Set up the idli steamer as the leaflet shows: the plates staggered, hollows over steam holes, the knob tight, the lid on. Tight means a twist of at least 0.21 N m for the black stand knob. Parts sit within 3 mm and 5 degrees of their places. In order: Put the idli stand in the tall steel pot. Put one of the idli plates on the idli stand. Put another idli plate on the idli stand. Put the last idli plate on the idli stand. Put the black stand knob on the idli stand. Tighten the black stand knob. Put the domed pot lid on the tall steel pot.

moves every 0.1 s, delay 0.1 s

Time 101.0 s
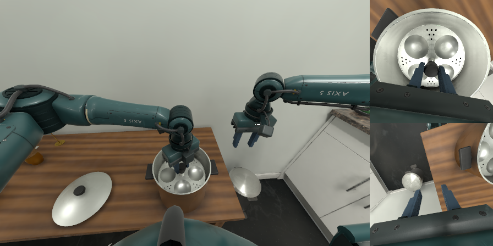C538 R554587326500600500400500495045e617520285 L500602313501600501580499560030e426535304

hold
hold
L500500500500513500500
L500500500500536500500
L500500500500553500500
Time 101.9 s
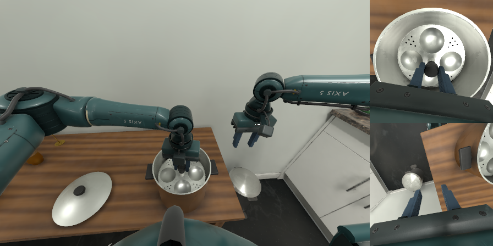C538 R554587326500600500400500495045e617520285 L500602313501600501594500466029e425537304

L500500500500560500500
L500500500500561500500
L501500500500559500500
L501500500500560500500
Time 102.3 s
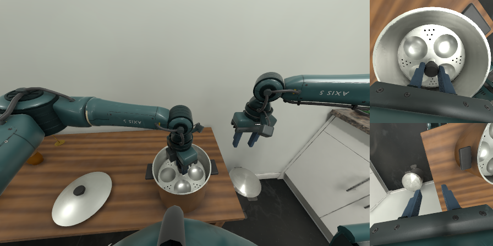C538 R554587326500600500400500495045e617520285 L500602313501600501544500410029e425537304

L501500500500560500500
L501501500500558500500
L501502500500554500500
L501503500500551500500
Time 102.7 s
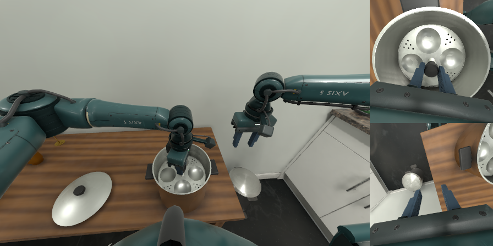C538 R554587326500600500400500495045e617520285 L500602313501600501461501408029e425538304

L501504500500551500500
L501505500500550500500e500499500
L501507500500550500500
L501507500500549500500
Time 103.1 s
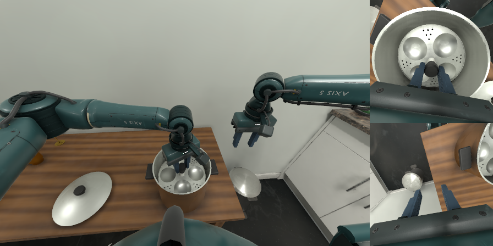C538 R554587326500600500400500495045e617520286 L500602313501600500406501466029e425537304

L500507500500547500500
L500507500500545500500
L500507500500546500500
L501507500500542500500
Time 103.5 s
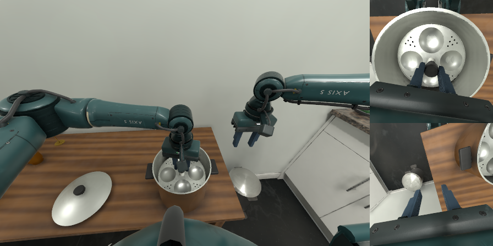C538 R554586326500600500400500495045e617520286 L500602313501600500403501525029e425538304

L501507500500535500500
L500507500500530500500
L500507500500528500500
L500507500500522500500
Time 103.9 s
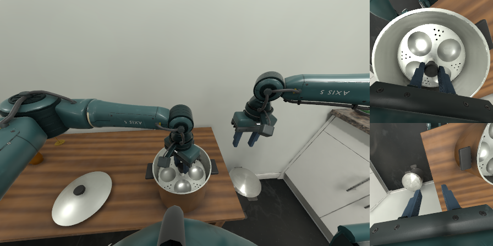C538 R554586326500600500400500495045e617520286 L500602313501600500433500574029e425539304

L500507500500512500500
hold
hold
L500500501500500500500
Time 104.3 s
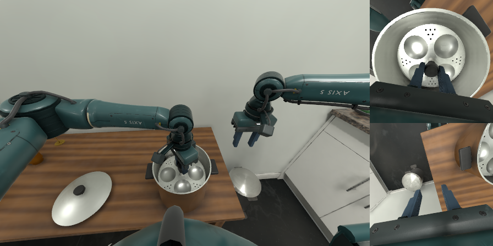C538 R554586326500600500400500495045e617520286 L500602313501600500444500583029e425539304

hold
hold
hold
L500500500500500500526
